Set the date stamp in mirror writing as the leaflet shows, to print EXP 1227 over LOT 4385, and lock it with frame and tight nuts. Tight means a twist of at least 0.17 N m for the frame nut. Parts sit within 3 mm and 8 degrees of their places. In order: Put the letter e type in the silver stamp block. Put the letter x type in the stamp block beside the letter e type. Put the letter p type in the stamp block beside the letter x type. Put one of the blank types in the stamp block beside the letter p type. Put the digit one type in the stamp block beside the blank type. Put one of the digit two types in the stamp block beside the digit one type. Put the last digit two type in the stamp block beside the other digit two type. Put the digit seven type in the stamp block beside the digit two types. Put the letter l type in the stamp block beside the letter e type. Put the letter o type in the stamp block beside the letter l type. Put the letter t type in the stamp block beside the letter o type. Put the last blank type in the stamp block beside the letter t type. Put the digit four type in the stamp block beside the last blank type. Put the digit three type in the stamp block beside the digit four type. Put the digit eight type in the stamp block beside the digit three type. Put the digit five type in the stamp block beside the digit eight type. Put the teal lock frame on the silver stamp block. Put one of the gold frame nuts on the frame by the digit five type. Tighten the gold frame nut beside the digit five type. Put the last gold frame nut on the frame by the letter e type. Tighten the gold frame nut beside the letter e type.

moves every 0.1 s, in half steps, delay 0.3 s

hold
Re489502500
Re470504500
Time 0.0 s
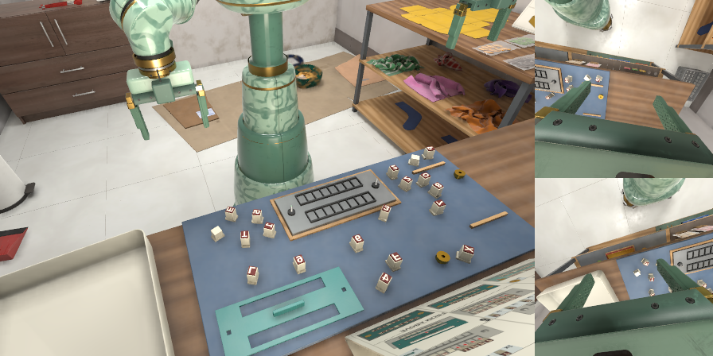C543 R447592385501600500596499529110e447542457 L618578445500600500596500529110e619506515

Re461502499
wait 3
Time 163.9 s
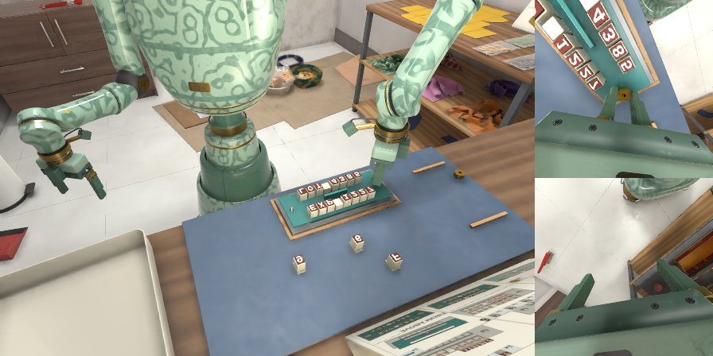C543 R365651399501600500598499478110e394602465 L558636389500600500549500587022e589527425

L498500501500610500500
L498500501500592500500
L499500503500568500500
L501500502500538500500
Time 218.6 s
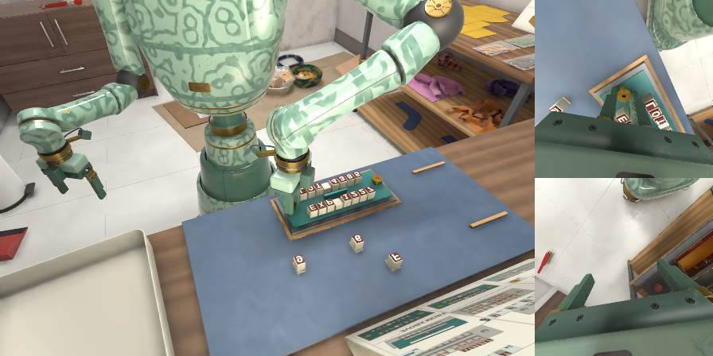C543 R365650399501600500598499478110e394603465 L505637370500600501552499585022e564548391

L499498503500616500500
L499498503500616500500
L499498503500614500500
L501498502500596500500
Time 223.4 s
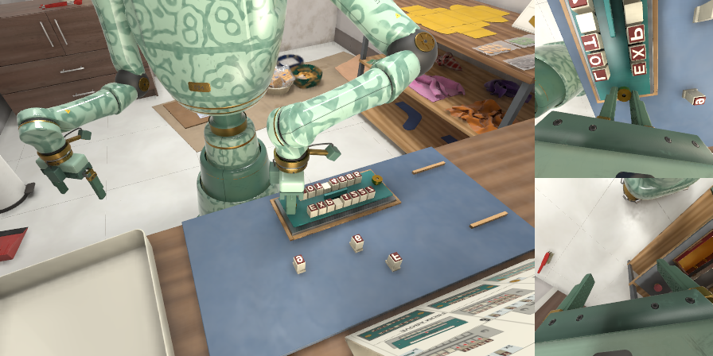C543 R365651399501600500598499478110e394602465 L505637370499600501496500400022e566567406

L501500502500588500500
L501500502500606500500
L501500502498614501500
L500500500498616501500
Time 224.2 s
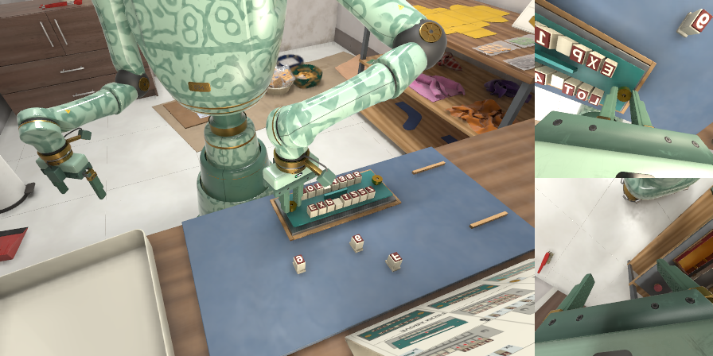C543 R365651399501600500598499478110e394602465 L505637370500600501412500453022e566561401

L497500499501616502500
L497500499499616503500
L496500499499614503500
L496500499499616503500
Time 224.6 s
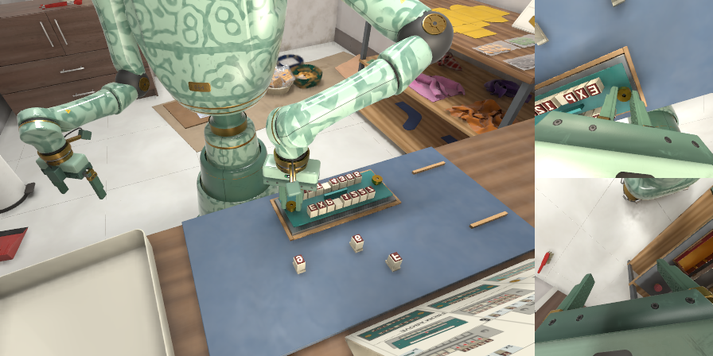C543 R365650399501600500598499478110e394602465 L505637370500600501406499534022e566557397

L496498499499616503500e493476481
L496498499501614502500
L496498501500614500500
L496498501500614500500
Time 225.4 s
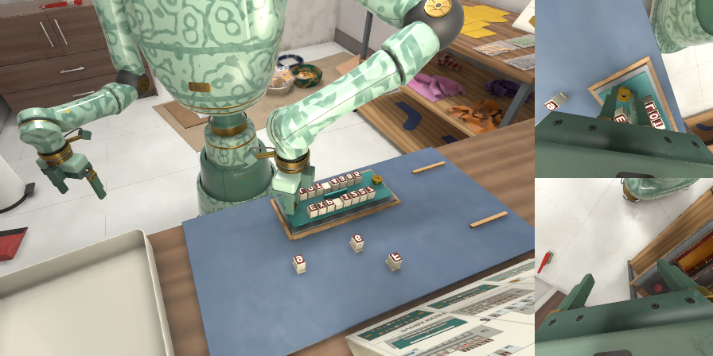C543 R365650399501600500598499478110e394602465 L505637370500600501545499589022e564548391

L497498503500616500500
L499498503500616500500
L499498503500614500500
L499498503500606500500
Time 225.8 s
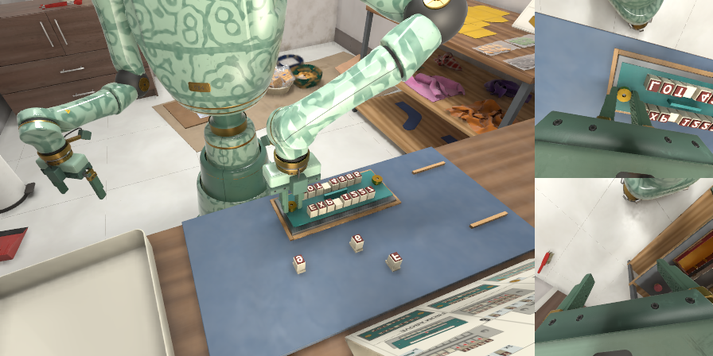C543 R365651399501600500598499478110e394602465 L505637370500600501597500525022e563544388

L501498502500584500500
L501498502500558500500
L501498502500528500500
hold
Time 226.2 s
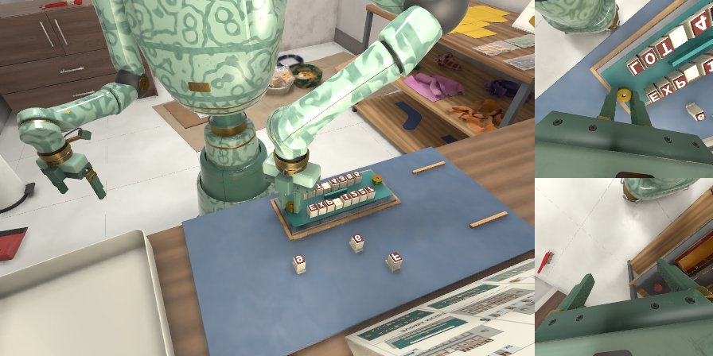C543 R365651399501600500598499478110e394602465 L505637370500600501584501446022e561539385

hold
L501498502500498500510
L501498502500498500509
hold
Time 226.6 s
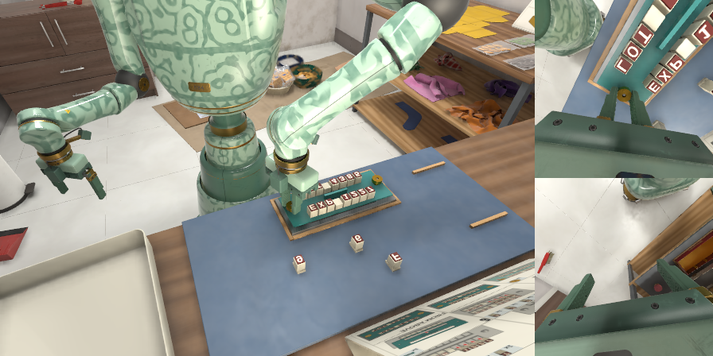C543 R365651399501600500598499478110e394602465 L505637370499600501567501426022e560538384

hold
L500500500500498500500
L500500500500482500500
L500498500500458500500
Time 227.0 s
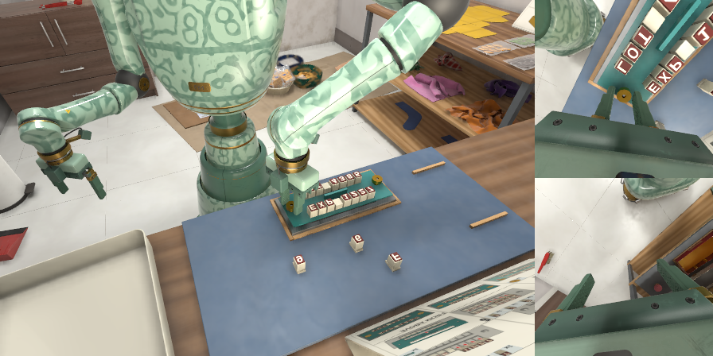C543 R365650399501600500598499478110e394602465 L505637370499600501567501426031e560538384

L500498500500428500500
L501500502500404500500
L500500500500390500500
L498500501500386500500
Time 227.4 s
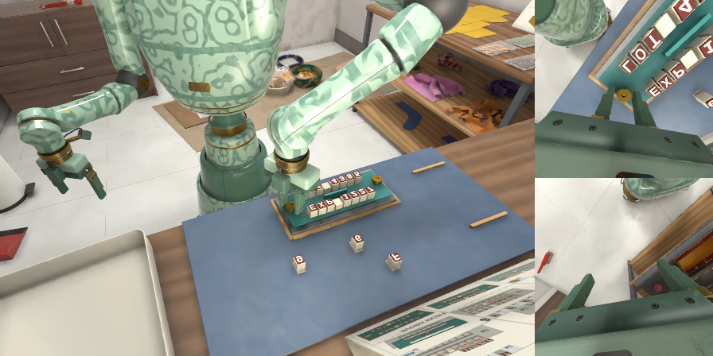C543 R365651399501600500598499478110e394602465 L505637370499600501581501442031e560539385

L500500500500384500500
L501500502500384500500e508516512
L500500500500386500500
L498498501500386500500
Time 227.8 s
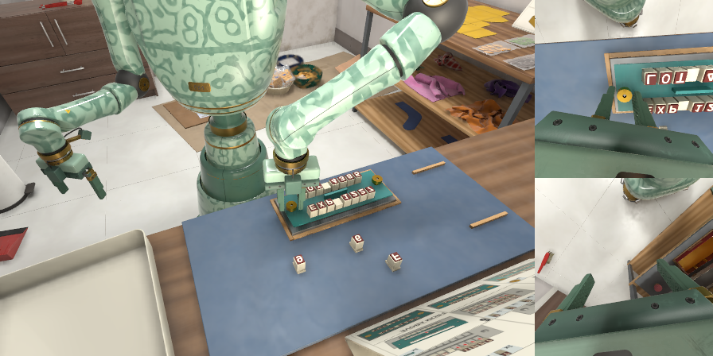C543 R365651399501600500598499478110e394602465 L505637370500600501598500518031e562543387

L501500502500384500500
L501500502500384500500
L500500500500386500500
L500500500500386500500
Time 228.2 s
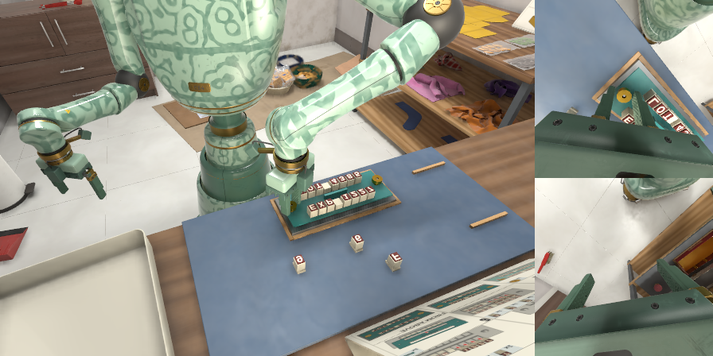C543 R365651399501600500598499478110e394602465 L505637370500600501551499586031e564547390

L501500502500386500500
L500498500500386500500
L498498501499386498500
L498500501499386498500e501514510
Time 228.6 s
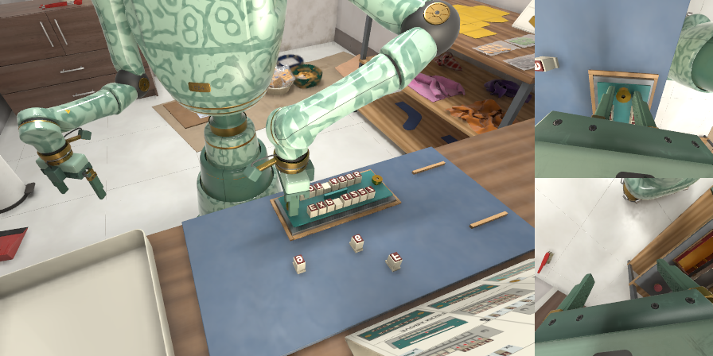C543 R365651399501600500598499478110e394602465 L505637370499600502470498595031e565552393

L499500503500384500500
L501500502500386500500
L501500502500386500500
L500500500500386500500
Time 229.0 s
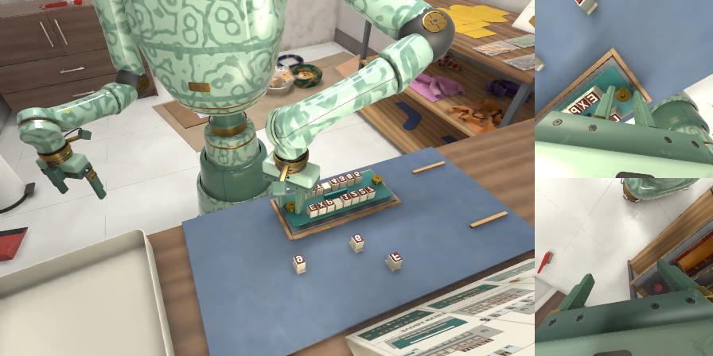C543 R365651399501600500598499478110e394602465 L505637370499600501409499540031e566556396

L500500500502386499500
L500500500501386497500
L499500503499386498500
L499500503500388500500
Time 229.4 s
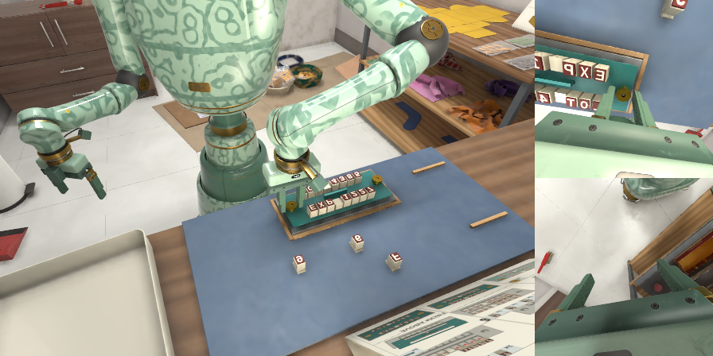C543 R365651399501600500598499478110e394602465 L505637370499600501409499458031e566560400

L501500502500404500500
L502500499500428500485
L500500500500460500500
L499500504502484499500
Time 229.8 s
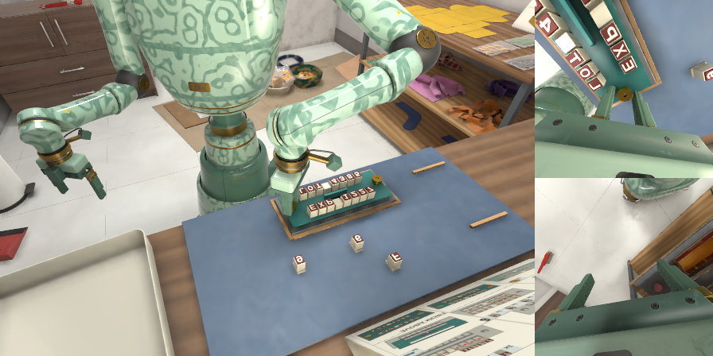C543 R365651399501600500598499478110e394602465 L505637370499600501469501405031e566565404

hold
L499500503502502499493
L499500503502522499504
L499498503500546500500
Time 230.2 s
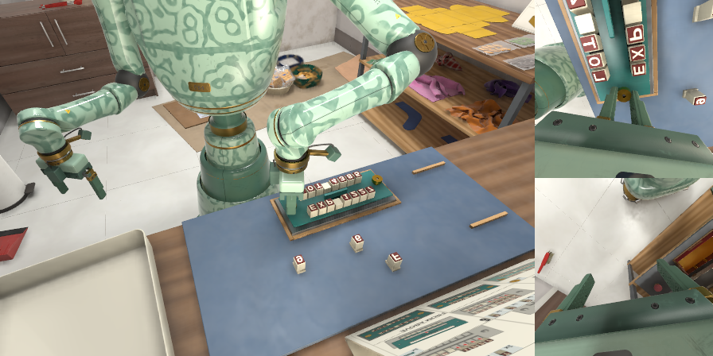C543 R365651399501600500598499478110e394602465 L505637370499600500495500400022e566567406

L499498503500576500500
L499500503500604500500
L499500503500618500500
L499498503500620500500
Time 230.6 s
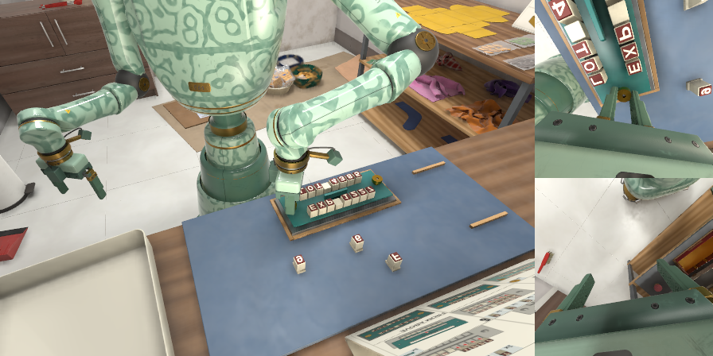C543 R365651399501600500598499478110e394602465 L505637370499600501474501404022e566566405

L498498501500618500500
L498498501501620502500
L498498501499620503500
L498498501499618503500
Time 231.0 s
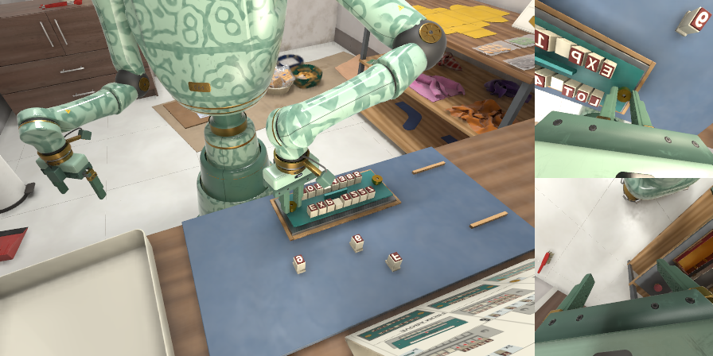C543 R365651399501600500598499478110e394602465 L505637370500600501411500455022e566562401

L498498501498618501500e497474480
L498498501500620500500
L496498501501618502500
L496498501501620502500
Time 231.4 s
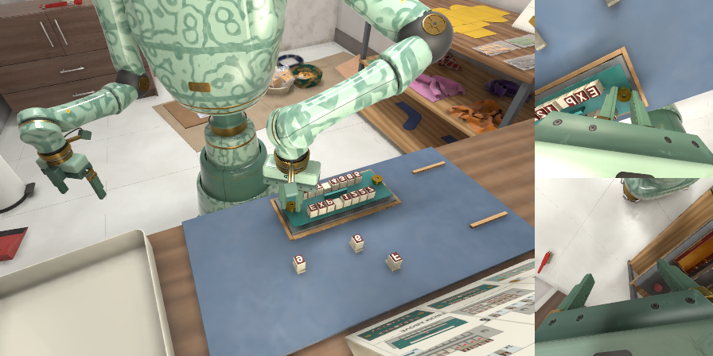C543 R365650399501600500598499478110e394602465 L505637370500600501408499540022e566557398

L496498501501620502500
L496498501501616502500
L496498501501598502500
L496498501501576502500
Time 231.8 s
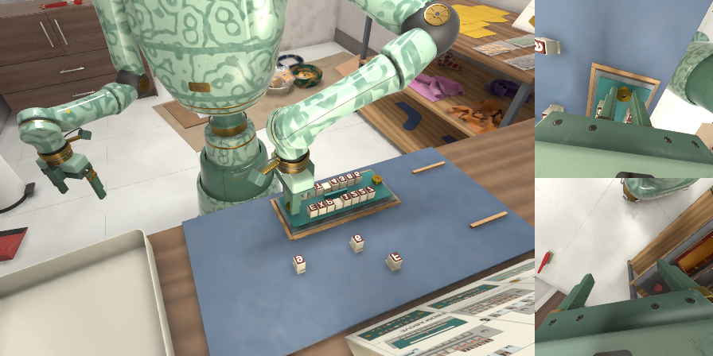C543 R365650399501600500598499478110e394602465 L505637370500600501472499596022e565552394

L496498501501564502500
L496498501501558502500
L496498501500552500500
L496498501500544500500
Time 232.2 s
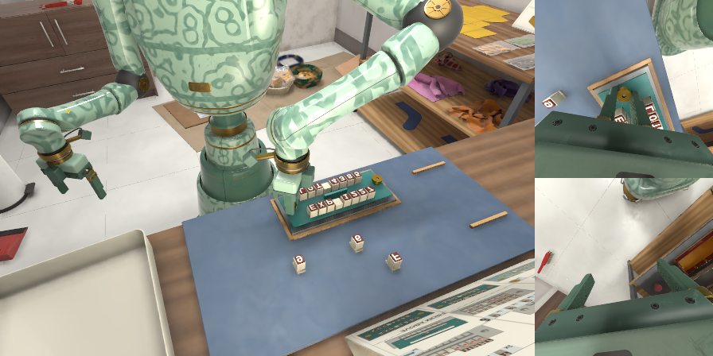C543 R365650399501600500598499478110e394602465 L505637370500600501536499593022e565549391

L498498501501528502500
L498498501
hold
hold
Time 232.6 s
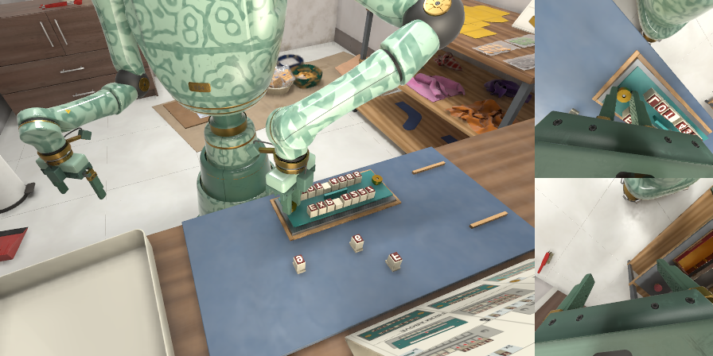C543 R365651399501600500598499478110e394602465 L505637370500600501565499576023e564547390

L498498501498502501511
hold
hold
hold
L502496499
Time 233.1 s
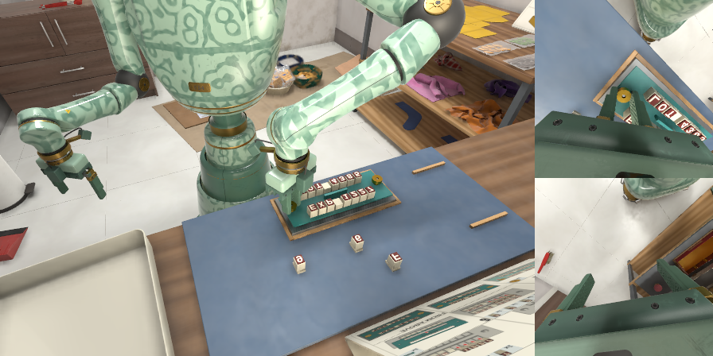C543 R365650399501600500598499478110e394602465 L505637370499600501567500574025e564547390

L500488500
L501478502
L501472502
L504466501502500499522
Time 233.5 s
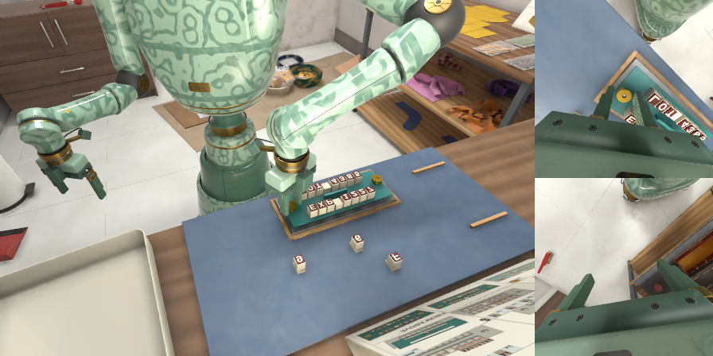C543 R365651399501600500598499478110e394602465 L505637370499600501567500574034e564547390

L513458502
L530444502503498501537
L551422506503498503500
L568406508504500505523
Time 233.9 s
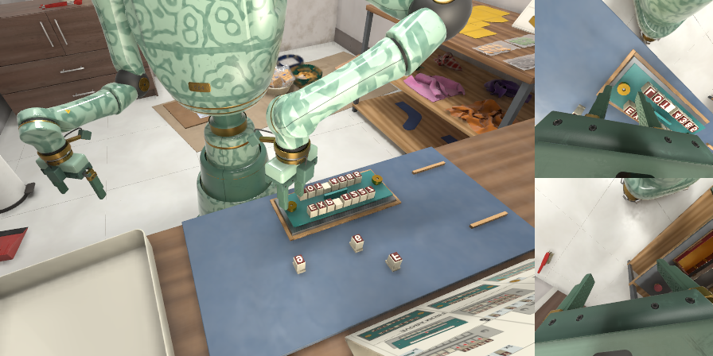C543 R365651399501600500598499478110e394602465 L505630370499600501568500574055e566544391

L577402509506500504500
L577410509506498504507
L575418508506498504500
L567432508506500504500
